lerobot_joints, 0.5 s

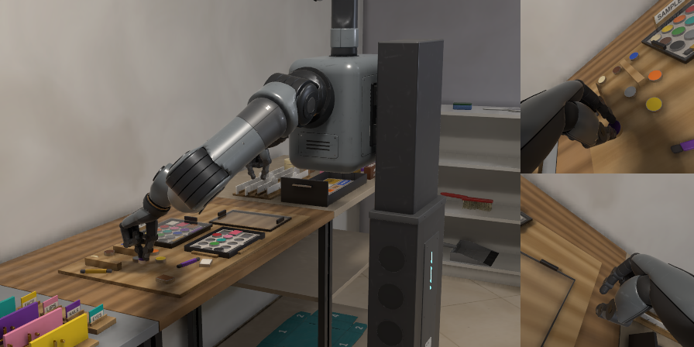R joints -9 57 -5 121 34 -63 35, 511 -385 131, 1 -1 -100, 100 -9 1, 7, tips 17 30 124, 25 62 125, 6 44 75, -13 40 67. L joints 10 69 -50 126 11 -58 75, 476 237 58, 1 0 -100, -100 -5 -1, 0, tips 15 -36 124, 24 -57 126, 6 -44 66, -13 -41 58. Torso joints 669. Base. Camera -609 1496 611, 50 -84 -21, -86 -51 -1
{"right_j1.pos": -8.6, "right_j2.pos": 56.9, "right_j3.pos": -5.3, "right_j4.pos": 120.7, "right_j5.pos": 34.1, "right_j6.pos": -63.4, "right_j7.pos": 35.0, "right_grip.pos": 7, "right_thumb_x.pos": 16.8, "right_thumb_y.pos": 30.0, "right_thumb_z.pos": 123.7, "right_index_x.pos": 24.9, "right_index_y.pos": 62.5, "right_index_z.pos": 125.0, "right_middle_x.pos": 5.6, "right_middle_y.pos": 43.8, "right_middle_z.pos": 74.8, "right_ring_x.pos": -13.1, "right_ring_y.pos": 40.2, "right_ring_z.pos": 66.6, "left_j1.pos": 9.6, "left_j2.pos": 69.0, "left_j3.pos": -50.0, "left_j4.pos": 125.7, "left_j5.pos": 10.6, "left_j6.pos": -58.0, "left_j7.pos": 74.7, "left_grip.pos": 0, "left_thumb_x.pos": 14.5, "left_thumb_y.pos": -35.6, "left_thumb_z.pos": 124.2, "left_index_x.pos": 24.4, "left_index_y.pos": -57.1, "left_index_z.pos": 125.5, "left_middle_x.pos": 5.6, "left_middle_y.pos": -43.8, "left_middle_z.pos": 65.8, "left_ring_x.pos": -13.4, "left_ring_y.pos": -41.2, "left_ring_z.pos": 58.1, "t1.pos": 668.6, "forward.pos": 0.0, "left.pos": 0.0, "turn_left.pos": 0.0}

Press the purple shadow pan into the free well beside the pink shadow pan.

{"right_j1.pos": -8.7, "right_j2.pos": 56.9, "right_j3.pos": -5.2, "right_j4.pos": 120.4, "right_j5.pos": 34.1, "right_j6.pos": -63.0, "right_j7.pos": 34.9, "right_grip.pos": 7, "right_thumb_x.pos": 16.6, "right_thumb_y.pos": 30.6, "right_thumb_z.pos": 123.9, "right_index_x.pos": 24.5, "right_index_y.pos": 62.3, "right_index_z.pos": 125.2, "right_middle_x.pos": 5.6, "right_middle_y.pos": 44.2, "right_middle_z.pos": 74.3, "right_ring_x.pos": -13.1, "right_ring_y.pos": 40.2, "right_ring_z.pos": 66.7, "left_j1.pos": 15.4, "left_j2.pos": 53.4, "left_j3.pos": -59.3, "left_j4.pos": 127.9, "left_j5.pos": 1.8, "left_j6.pos": -75.1, "left_j7.pos": 77.6, "left_grip.pos": 0, "left_thumb_x.pos": 17.7, "left_thumb_y.pos": -49.5, "left_thumb_z.pos": 119.8, "left_index_x.pos": 23.2, "left_index_y.pos": -44.0, "left_index_z.pos": 120.3, "left_middle_x.pos": 5.6, "left_middle_y.pos": -44.3, "left_middle_z.pos": 63.8, "left_ring_x.pos": -13.3, "left_ring_y.pos": -42.0, "left_ring_z.pos": 56.8, "t1.pos": 670.3, "forward.pos": 0.0, "left.pos": 0.0, "turn_left.pos": 0.0}
